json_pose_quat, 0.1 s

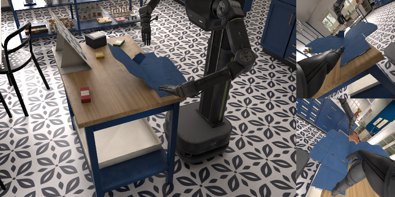R 332 -221 885, 3 8 -100, 35 93 8, 81, tips 13 -10 103, 17 89 104, 3 89 105, -10 90 102, -23 88 85. L 434 309 790, 7 -24 -97, -16 95 -25, 26, tips 46 -87 63, 22 -122 80, 4 -129 86, -15 -122 81, -34 -103 71. Base. Camera 1031 1338 1651, -33 -74 -59, -91 41 0
{"right": {"position": [0.332, -0.221, 0.885], "rotation": [0.006, 0.178, 0.983, 0.042], "gripper": 0.081, "thumb": [0.013, -0.010, 0.103], "index": [0.017, 0.089, 0.104], "middle": [0.003, 0.089, 0.105], "ring": [-0.010, 0.090, 0.102], "little": [-0.023, 0.088, 0.085]}, "left": {"position": [0.434, 0.309, 0.790], "rotation": [0.027, -0.085, 0.988, -0.125], "gripper": 0.026, "thumb": [0.046, -0.087, 0.063], "index": [0.022, -0.122, 0.080], "middle": [0.004, -0.129, 0.086], "ring": [-0.015, -0.122, 0.081], "little": [-0.034, -0.103, 0.071]}, "base": [0.000, 0.000, 0.000]}

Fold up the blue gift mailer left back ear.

{"right": {"position": [0.337, -0.212, 0.885], "rotation": [0.005, 0.173, 0.984, 0.042], "thumb": [0.013, -0.010, 0.104], "ring": [-0.011, 0.090, 0.102], "little": [-0.024, 0.089, 0.086]}, "left": {"position": [0.478, 0.298, 0.784], "rotation": [0.052, -0.059, 0.991, -0.108], "gripper": 0.025, "ring": [-0.015, -0.122, 0.082]}}
